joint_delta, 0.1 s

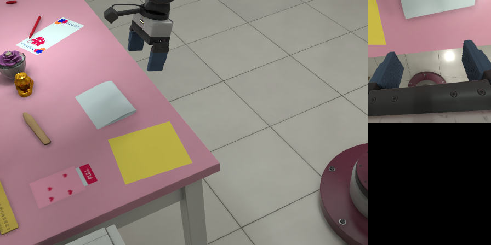R joints -32 15 21 104 14 21 -28, 711 452 864, 23 25 -94, 74 -67 1, 94. Camera 263 1387 1539, 28 -70 -66, -95 -30 -8

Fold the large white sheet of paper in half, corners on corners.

R500498500501499502501500
